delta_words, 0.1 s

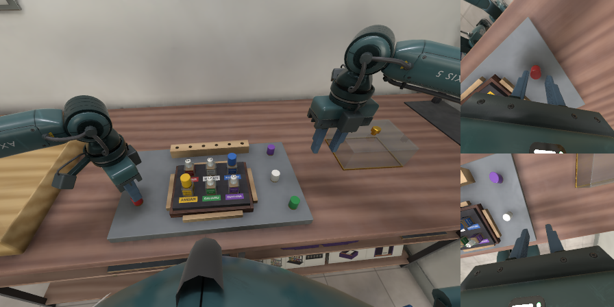R 219 320 340, 0 100 0, 100 0 10, 34. L -235 406 275, 0 100 0, -71 -1 71, 34. Base. Camera 478, 0 71 70, 100 0 0

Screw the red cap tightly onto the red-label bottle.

R right 0 tipaway 0 L down 5 near 1 tipaway 0 B500500500
